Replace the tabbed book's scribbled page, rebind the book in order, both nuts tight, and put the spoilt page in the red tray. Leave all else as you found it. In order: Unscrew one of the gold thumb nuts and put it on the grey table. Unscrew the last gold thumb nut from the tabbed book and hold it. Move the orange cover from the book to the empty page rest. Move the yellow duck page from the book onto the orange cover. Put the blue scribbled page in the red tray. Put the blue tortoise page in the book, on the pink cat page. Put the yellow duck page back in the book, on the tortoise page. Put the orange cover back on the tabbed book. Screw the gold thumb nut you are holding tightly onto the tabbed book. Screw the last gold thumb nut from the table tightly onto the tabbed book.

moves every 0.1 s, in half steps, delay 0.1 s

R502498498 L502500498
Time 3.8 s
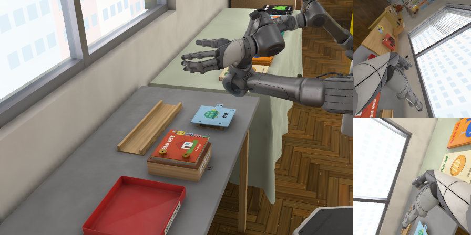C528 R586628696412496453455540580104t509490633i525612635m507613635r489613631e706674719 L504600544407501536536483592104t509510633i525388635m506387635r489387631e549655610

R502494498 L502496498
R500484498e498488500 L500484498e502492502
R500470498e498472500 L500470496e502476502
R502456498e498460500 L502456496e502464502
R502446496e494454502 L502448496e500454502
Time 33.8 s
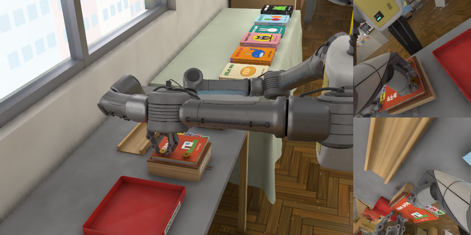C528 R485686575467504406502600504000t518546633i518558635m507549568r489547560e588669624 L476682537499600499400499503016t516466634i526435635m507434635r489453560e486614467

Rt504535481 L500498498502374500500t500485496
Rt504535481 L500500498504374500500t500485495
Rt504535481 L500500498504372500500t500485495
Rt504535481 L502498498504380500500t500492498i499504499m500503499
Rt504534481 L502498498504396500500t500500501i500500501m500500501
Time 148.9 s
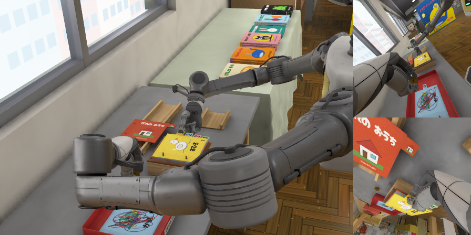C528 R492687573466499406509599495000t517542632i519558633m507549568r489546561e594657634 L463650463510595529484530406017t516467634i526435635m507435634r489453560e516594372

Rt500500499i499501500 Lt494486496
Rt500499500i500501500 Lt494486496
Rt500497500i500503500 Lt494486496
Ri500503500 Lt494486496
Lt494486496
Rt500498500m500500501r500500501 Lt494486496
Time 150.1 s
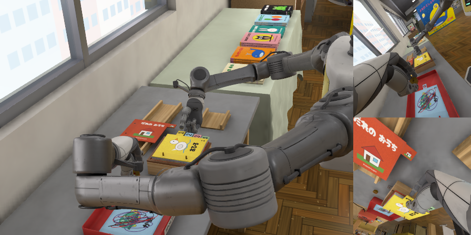C528 R494687578467512406508599510009t516533634i516568635m507547576r489544569e595648638 L463650463510595529484530406017t516467634i526435635m507435634r489453560e516594372

R514450544534514494500t500498500i500502500m500500502r500500501 Lt494486496
R514454538526528490500m499500502 Lt494486496
R512468528516546490500m499500502 Lt494486496
R508484520510558490500m500500502 Lt494486496
R506496514504566492500 Lt494486496
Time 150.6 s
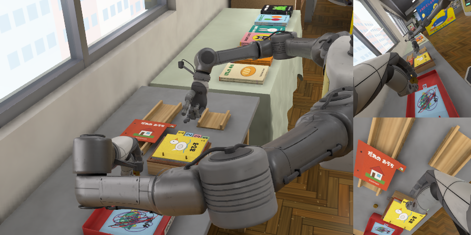C528 R496678588448536422521593529012t515531634i517571635m506547579r489544571e600632645 L463650463510595529484530406017t516467634i526435635m507435634r489453560e516594372

R504500514502570494500m500500501 Lt494486496
R504502512502572494500 Lt494486496
R502500510502572492500 Lt494486496
R500500510502570492500 Lt494486496
R500502510502570492500 Lt494486496
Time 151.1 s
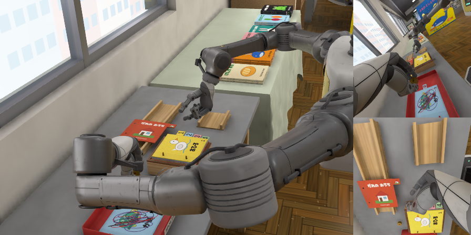C528 R495678593417541462538591514012t515531634i517571635m507547580r489544571e601626646 L463650463510595529484530406017t516467634i526435635m507435634r489453560e516594372

R498504510504572492500 Lt494486496
R496502508504570492500 Lt494486496
R494510508502562488500 Lt494486496
R492520508498552482500 Lt494486496
R490530508496536474500 Lt494486496
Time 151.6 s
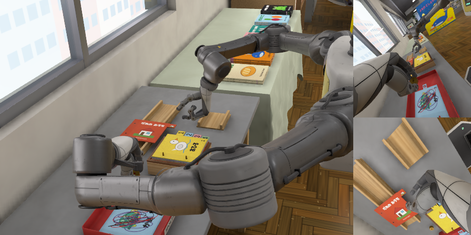C528 R494680598413547515546588491012t515531634i517571635m507547580r489544571e589628643 L463650463510595529484530406017t516467634i526435635m507435634r489453560e516594372

R488538506492518470500 Lt494486496
R490534504492506474500 Lt494486496
R494526504492502480500 Lt494486496
R500514502496500488500 Lt494486496
Lt494486496
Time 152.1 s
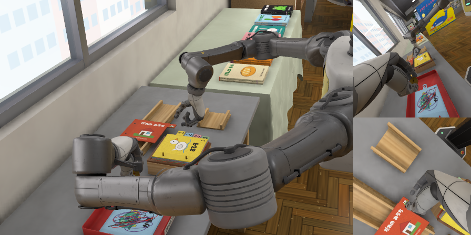C528 R491690600430566526562575477012t515531634i517571635m507547580r489544571e577632637 L463650463510595529484530406017t516467634i526435635m507435634r489453560e516594372

Lt494486496
Lt494486496
Lt494486496
Lt494486496
Lt494486496
R500502502 Lt494486496
R498510504500502500500 Lt494486496
R492518504 Lt494486496
R488524506 Lt494486496
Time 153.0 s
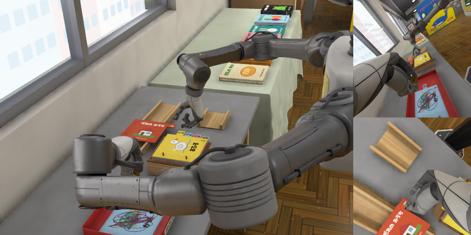C528 R491691600431567526563574477012t515531634i517571635m507547580r489544571e577633636 L463650463510595529484530406017t516467634i526435635m507435634r489453560e516594372

R484522508 Lt494486496
R480514510 Lt494486496
R476504510 Lt494486496
R472500510 Lt494486496
R478496508502500506500 Lt494486496
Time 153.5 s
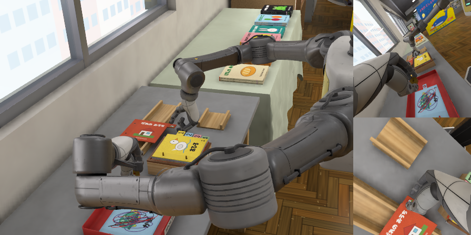C528 R486695602431567526563574476012t515531634i517571635m507547580r489544571e574635635 L463650463510595529484530406017t516467634i526435635m507435634r489453560e516594372

R484492508504500512500 Lt494486496
R496490504506500520500t500501500i500499500 Lt494486496
R506488500510500530500t501511497i501489497m500500498r500500499 Lt494486496
R512490498514500538500t502523493i503477492m500500496r500500497 Lt494486496
R514492498516500544500t503531487i505469486 Lt494486496
